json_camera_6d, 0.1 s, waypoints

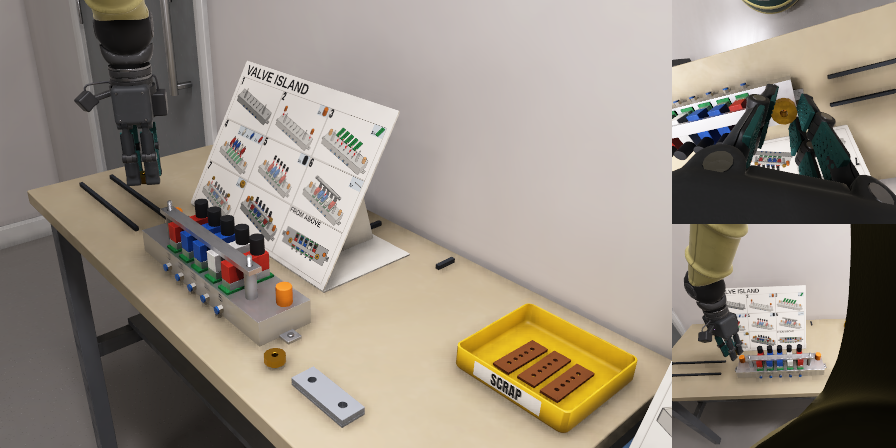R -314 -88 1104, 0 89 45, -16 -44 88, 25. Camera 570, 0 -89 -45
{"arm": {"position": [-0.314, -0.088, 1.104], "rotation": [-0.988, 0.070, -0.140, -0.157, -0.443, 0.883], "gripper": 0.025}}

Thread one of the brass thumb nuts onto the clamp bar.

{"arm": {"position": [-0.284, -0.091, 1.083], "rotation": [-0.702, 0.320, -0.637, -0.713, -0.318, 0.626], "gripper": 0.000}}
